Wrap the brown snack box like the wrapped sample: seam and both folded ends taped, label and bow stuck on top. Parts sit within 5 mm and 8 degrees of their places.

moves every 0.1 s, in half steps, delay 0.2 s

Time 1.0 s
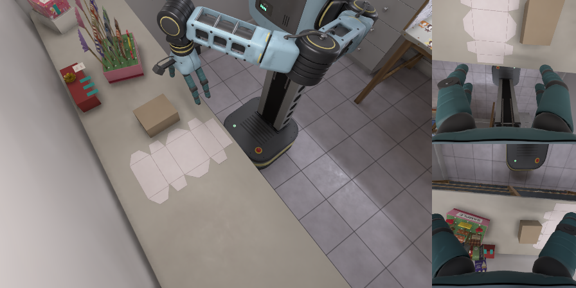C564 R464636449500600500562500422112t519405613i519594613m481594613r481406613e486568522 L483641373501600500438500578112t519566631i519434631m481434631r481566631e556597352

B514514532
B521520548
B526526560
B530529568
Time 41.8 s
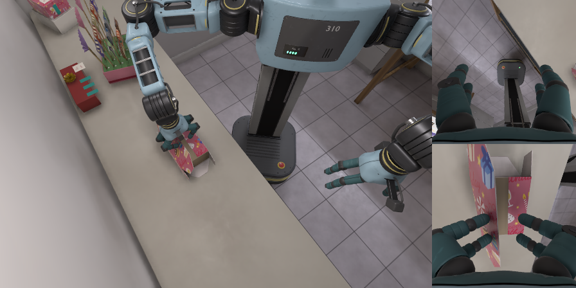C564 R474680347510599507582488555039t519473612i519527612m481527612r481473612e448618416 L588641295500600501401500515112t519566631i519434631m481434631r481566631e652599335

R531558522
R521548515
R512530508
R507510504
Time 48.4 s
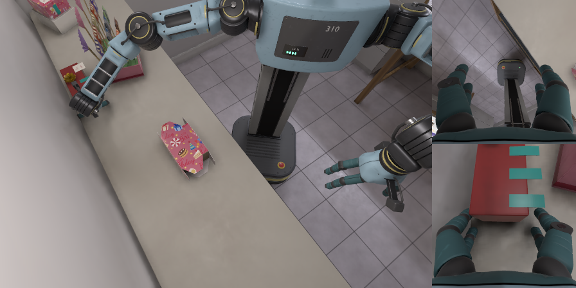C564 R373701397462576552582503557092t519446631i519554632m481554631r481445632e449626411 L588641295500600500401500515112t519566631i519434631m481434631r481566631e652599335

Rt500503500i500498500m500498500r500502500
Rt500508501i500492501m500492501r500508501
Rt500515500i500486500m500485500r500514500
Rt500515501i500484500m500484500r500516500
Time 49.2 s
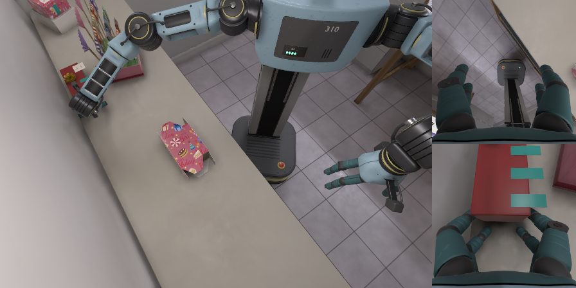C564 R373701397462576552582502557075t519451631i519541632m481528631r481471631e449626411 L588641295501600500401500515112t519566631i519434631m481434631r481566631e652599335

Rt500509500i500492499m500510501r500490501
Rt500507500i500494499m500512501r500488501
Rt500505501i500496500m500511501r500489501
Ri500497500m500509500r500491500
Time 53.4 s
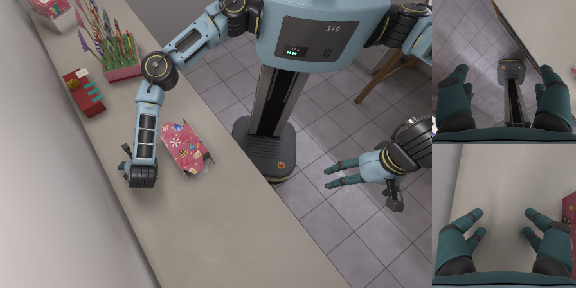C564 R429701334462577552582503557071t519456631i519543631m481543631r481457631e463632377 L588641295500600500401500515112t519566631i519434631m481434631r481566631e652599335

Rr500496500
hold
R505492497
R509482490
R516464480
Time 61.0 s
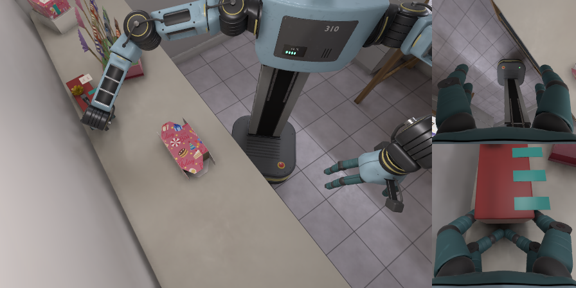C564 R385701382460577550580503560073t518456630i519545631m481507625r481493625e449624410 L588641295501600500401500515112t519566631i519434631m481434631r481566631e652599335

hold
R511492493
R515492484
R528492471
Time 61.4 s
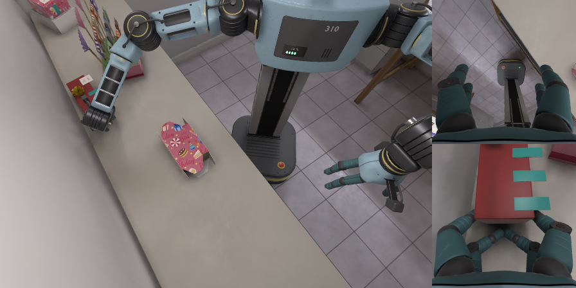C564 R386700381460577550580503560073t518456630i519545631m481507625r481493625e449624410 L588641295501600500401500515112t519566631i519434631m481434631r481566631e652599335

R538492455e503500468
R553492441
R563492429
R573492422
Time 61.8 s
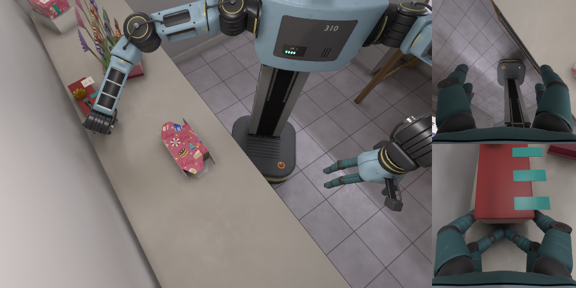C564 R389700377460577550580503560073t519456630i519545631m481507625r481493625e449624408 L587641295501600500401501515112t519566631i519434631m481434631r481566631e652599335

R580492415
R584492414
R588492414
R590492414
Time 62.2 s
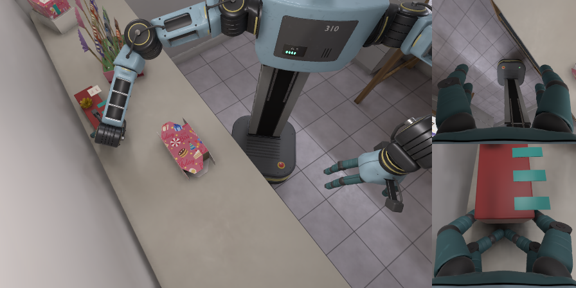C564 R399700365460577550580503560073t518456630i519545631m481507625r481493625e450625402 L588641295501600500401501515112t519566631i519434631m481434631r481566631e652599335

R592492415
R592492417
R588492422
R581492432
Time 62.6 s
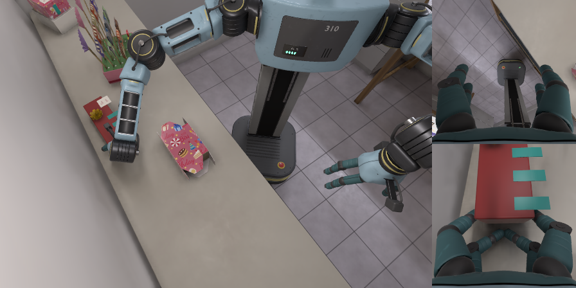C564 R413700351459577550579503561073t518456630i519545631m481507625r481493625e453627393 L588641295501600500401501515112t519566631i519434631m481434631r481566631e652599335

R569492443
R557492456
R546492466
R534494477
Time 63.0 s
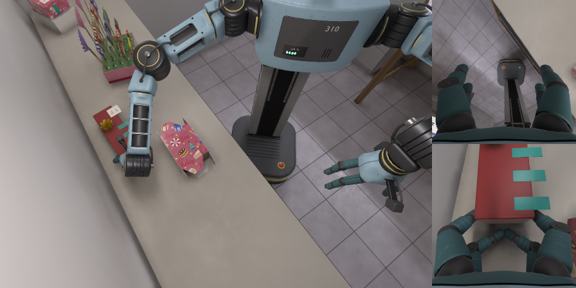C564 R424700340459577550579503561073t518456630i519545631m481507625r481493625e458629384 L588641295501600500401501515112t519566631i519434631m481434631r481566631e652599335

R524496484
R516496490t500529496i499457490m500498499
R512496493i499457490
Ri499457490
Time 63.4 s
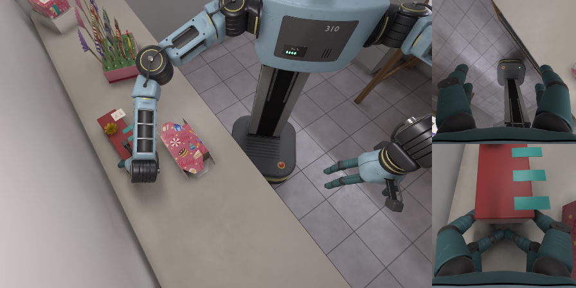C564 R428701337459577550579503561073t518456630i519545631m481507625r481493625e460630381 L588641295501600500401501515112t519566631i519434631m481434631r481566631e652599335

Ri499457490
Ri498457490
Ri498457490
Rt500515499i499477498m500499499r500501499
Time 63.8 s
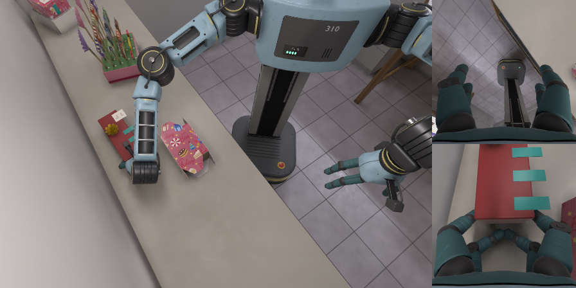C564 R429701336459577550579503561073t518456630i519545631m481506625r481493625e461630380 L588641295501600500401500515112t519566631i519434631m481434631r481566631e652599335

Rt501500500i500499500m500500501r500501500
Rt500498500i500502500m500502500r500498500
Rt500496500i500504500m500504501r500496501
Rt500491500i500510500m500518503r500481504
Rt500478500i500520500m500544507r500456507
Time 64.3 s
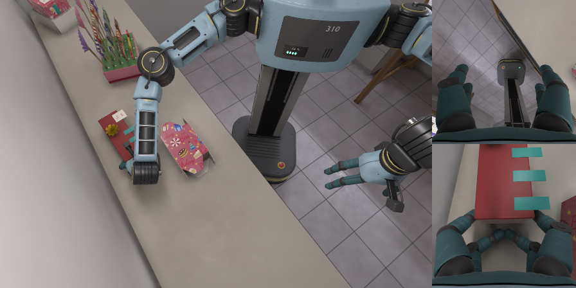C564 R429701335459577550580503561077t518454630i519547631m481507625r481492625e461630379 L588641295500600500401500515112t519566631i519434631m481434631r481566631e652599335

Rt500483500i500517500m500544506r500457506
Rt500494500i500508499m500535502r500466502
Rt500506500i500497499
Ri500493500m500508499r500492499
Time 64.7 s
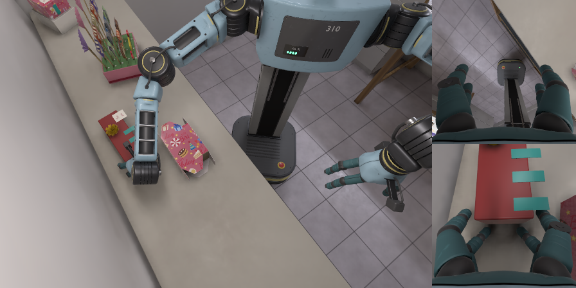C564 R429700336460577550580503560112t518436631i519563632m481539632r481460632e461630379 L588641295500600500401500515112t519566631i519434631m481434631r481566631e652599335

Ri500494500m500504499r500496499
hold
R504492499
R511482493m500501500
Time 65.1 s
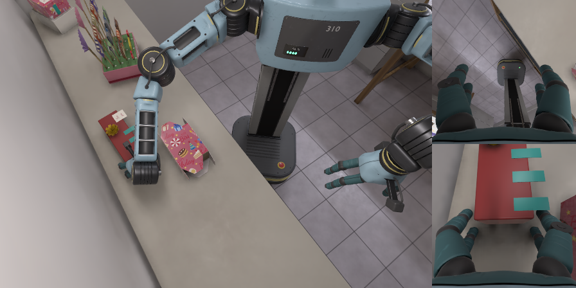C564 R429700336460577550580503560102t518441631i519559631m481557631r481443631e461630379 L588641295500600500401500515112t519566631i519434631m481434631r481566631e652599335

R520466481
R529446471
R534426464
R534408464
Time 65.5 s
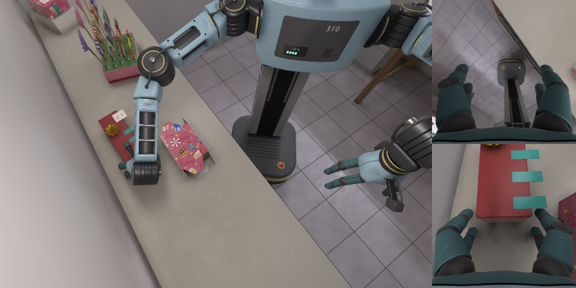C564 R430698334460577550580503560100t518442631i519558631m481558631r481442631e461629379 L588641295501600500401500515112t519566631i519434631m481434631r481566631e652599335

R527414473
R517442484
hold
R504490501
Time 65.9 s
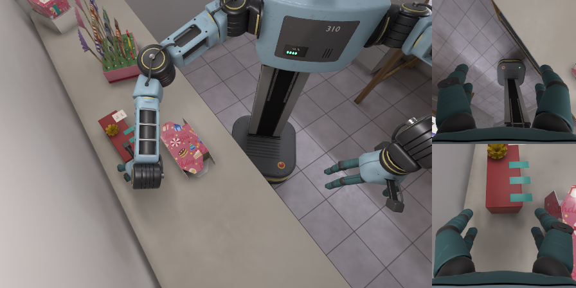C564 R435686328460577549580503560100t518442631i519558631m481558631r481442631e462625376 L588641295500600500401500515112t519566631i519434631m481434631r481566631e652599335

R501496502
hold
R503498505498500499500t500506500i500495500m500494500r500506500
R504494516483498495500t500512500i500489500m500488500r500512500
R503490532466496488500t500512500i500489500m500488500r500512500
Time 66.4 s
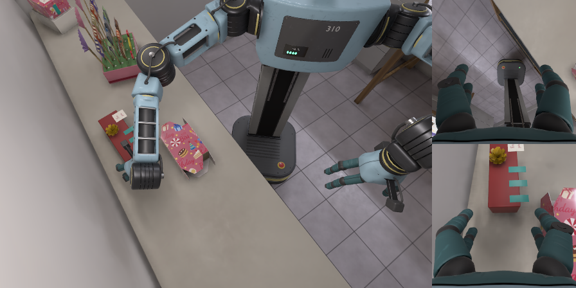C564 R436682327460577550580503560100t518442631i519558631m481558631r481442631e462624375 L588641295500600500401500515112t519566631i519434631m481434631r481566631e652599335

R502484551446492480500t500512500i500489500m500488500r500512500
R502480563432490476500t500512500i500489500m500488500r500512500
R504476570425490471500t500512500i500489500m500488500r500512500
R505478568424490469500t500505500i500489500m500495500r500505500
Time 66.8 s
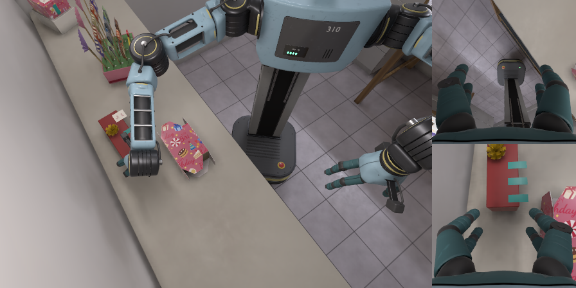C564 R436682331463585537579508561077t518454631i519547631m481547631r481454631e455622387 L588641295500600501401500515112t519566631i519434631m481434631r481566631e652599335

R506490558429492471500t500504500i500496500m500495500r500505500
R505504545439494473500t500501500i500500499m500499500r500501500
R504508528460496482500t500508499i500491499m500489499r500511499
Rt500501500i500497500m500497500r500502500
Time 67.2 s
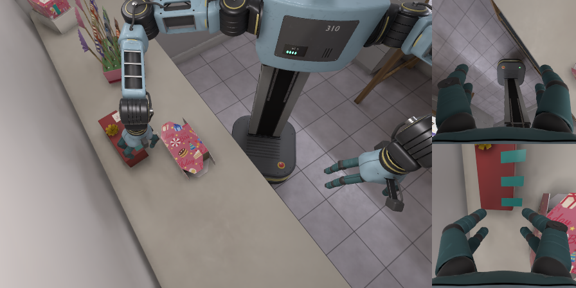C564 R437679340476597496577522560056t518464631i519536631m481538631r481463631e448617419 L588641295500600501401500515112t519566631i519434631m481434631r481566631e652599335

R503500505491498495500t500508498i500487498m500487498r500513498
Rt500497500i500502500m500502500r500497500
hold
hold
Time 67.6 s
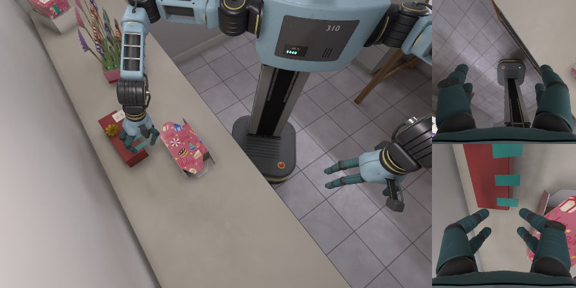C564 R437681343484596479578526557047t518469631i519531631m481531631r481469631e450615430 L588641295500600501401500515112t519566631i519434631m481434631r481566631e652599335

R499526504
R499552504
R498562501
R498550499t500501500i500499500m500499500r500501500
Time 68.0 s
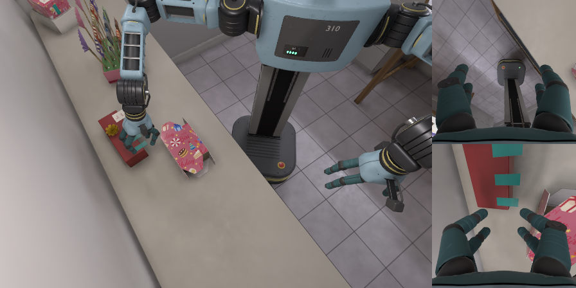C564 R437681343484596478578526557051t518466631i519534631m481533631r481466631e450615431 L588641295500600500401500515112t519566631i519434631m481434631r481566631e652599335

R499530498t500504500i500493500m500494500r500506500
R497512497i500496500m500496500r500504500
R497498497i500495500m500495500r500505500
R497490497t500504500i500497500
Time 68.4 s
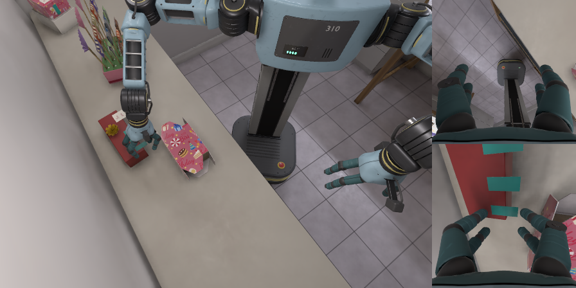C564 R436690343484596478578526557050t518467631i519533631m481532631r481467631e449615429 L588641295500600500401500515112t519566631i519434631m481434631r481566631e652599335

R498486499t500503500i500495500m500495500r500505500
R498484499t500504500m500497500
R500486500t500502500i500496500m500496500r500504500
R502488501t500505500i500493499m500493499r500507499
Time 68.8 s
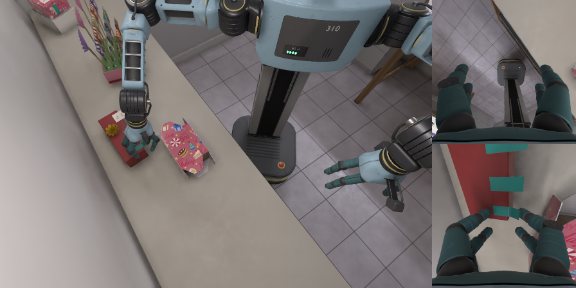C564 R436690342484596478578526557040t518472631i519528631m481528631r481472631e449616428 L588641295500600500401500515112t519566631i519434631m481434631r481566631e652599335

Rt500501500i500498500m500498500r500502500
R505496504t500504500i500493499m500493499r500507499
Rt500501500i500499500m500499500r500500501
R507500506t500504499i500495499m500495499r500505499
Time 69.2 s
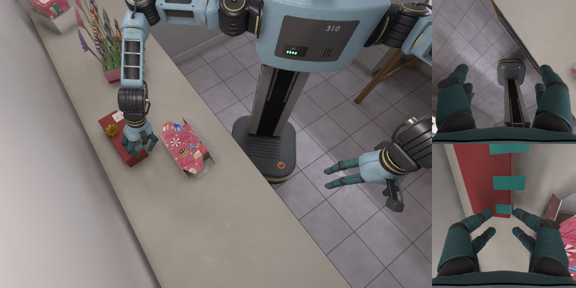C564 R435688342484596478578526557031t518476631i519522631m481522631r481477631e449615428 L588641295500600500401500515112t519566631i519434631m481434631r481566631e652599335

Rt500504501i500499501m500499501r500502501
R507500506t500502500i500498500m500498500r500503500
R507500504t500504499i500493498m500493498r500507498
R507500504t500505500i500496500m500496500r500504500
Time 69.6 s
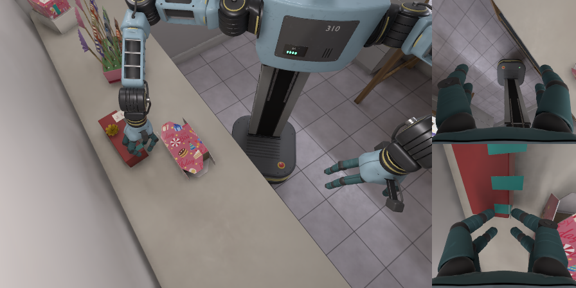C564 R436688342484596478578526557024t518479630i519519630m481519630r481481630e450615429 L588641295500600500401500515112t519566631i519434631m481434631r481566631e652599335

R507500506
R507500506i500498501m500498501r500502501
R507500506t500504500i500497501m500498501r500502501
R509500505t500503499i500496499m500496499r500504499e499506502
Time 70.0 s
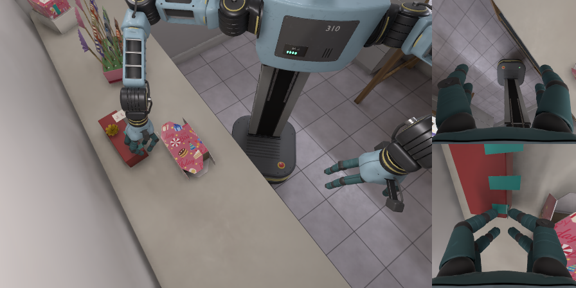C564 R437689343484596478578526557015t518484631i519515630m481515630r481485630e450615429 L588641295500600500401500515112t519566631i519434631m481434631r481566631e652599335

R509500505t500504500i500497500m500497500r500504500e499506502
R509500505t500502499i500497499m500497499r500504499e499504502
R507500506t500504499i500494498m500494498r500507498e498502501
R507500506t501500500i500499500m500499500r500501500e499500502
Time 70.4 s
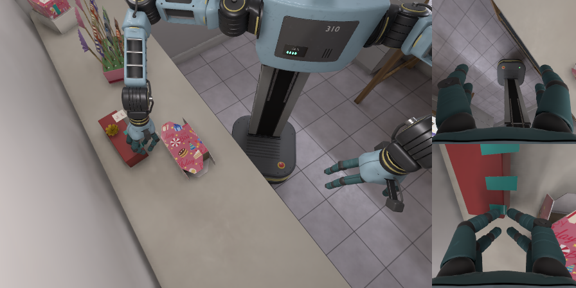C564 R438689344484596478578526557009t518487630i519512630m481512630r481488630e450616430 L588641295501600500401500515112t519566631i519434631m481434631r481566631e652599335

Rt500503500i500496499m500496499r500504499e500500500
Rt500499501i500501501m500501501r500499501
Rt500503499i500496499m500496499r500505499
Rt500500501i500500501m500500501r500500501
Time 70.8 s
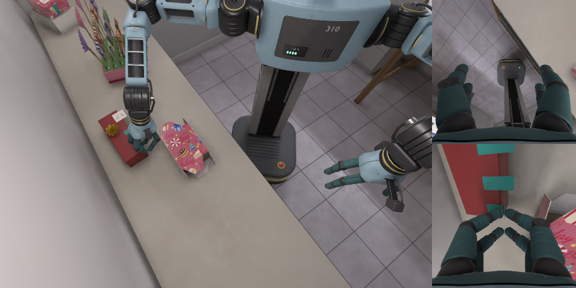C564 R438689344484596478578526557003t519489630i519509630m481509630r481492630e450616430 L588641295500600500401500515112t519566631i519434631m481434631r481566631e652599335

Rt500504499i500495498m500495498r500505498
Rt500503501i500498501m500498501r500502501
Rt500504500
Rt500498500m500498501r500502501
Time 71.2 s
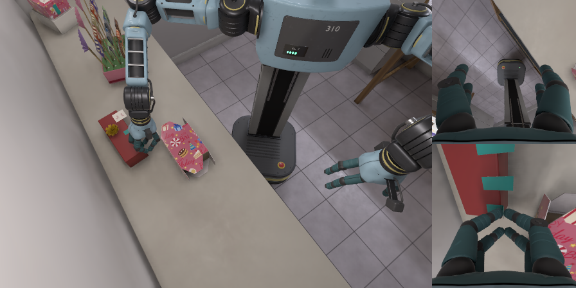C564 R438689344484596478578526557000t519491631i519507630m481508630r481493630e450616430 L588641295500600500401500515112t519566631i519434631m481434631r481566631e652599335

Rt500501500i500499500m500499500r500501500
Rt500504498i500495497m500495497r500506497
Rt500507498i500493497m500493496r500508496
Rm500492497r500508496
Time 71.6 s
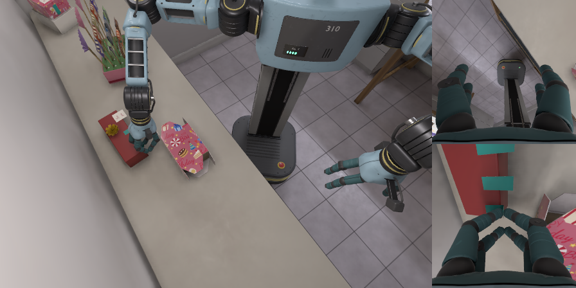C564 R438689344484596478578526557000t519491631i519507631m481508631r481494632e450616430 L588641295500600500401500515112t519566631i519434631m481434631r481566631e652599335

Rm500493497
Ri500492497
hold
hold
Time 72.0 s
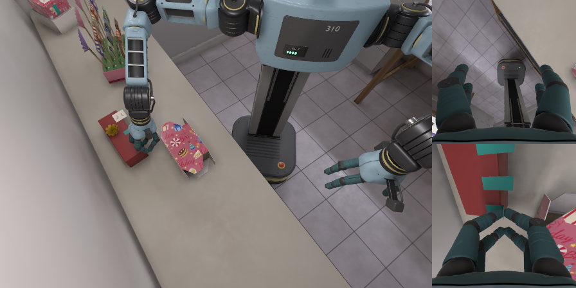C564 R438689344484596478578526557000t519494631i519507631m481507631r481495631e450616430 L588641295500600500401500515112t519566631i519434631m481434631r481566631e652599335

R499496498t500508496i500488494m500488494r500512494
R495494496t500511494i500483490m500483491r500518490
R493492494t500512494i500482490m500482491
R492488493
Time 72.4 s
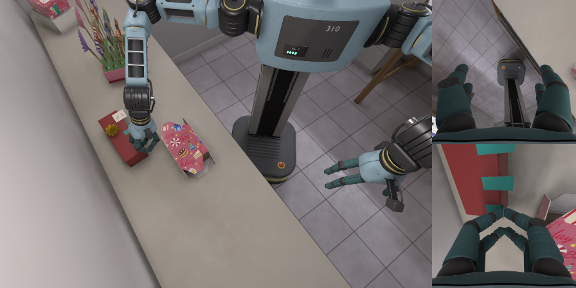C564 R438689344484596478578526557000t519494631i519506631m481507630r481495631e450616430 L588641295500600500401500515112t519566631i519434631m481434631r481566631e652599335

R492480493
R493468494
R500442500
R507424506
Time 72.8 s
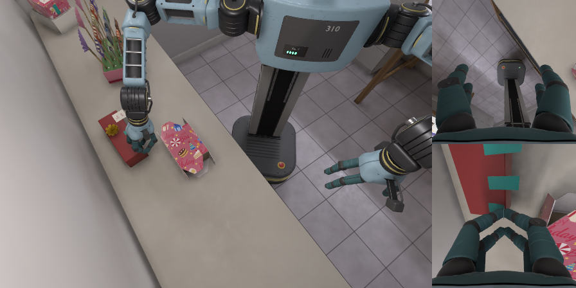C564 R437688343484596478578526557000t519494630i519505630m481506630r481495630e450616429 L588641295500600500401500515112t519566631i519434631m481434631r481566631e652599335

R510434507
hold
hold
hold
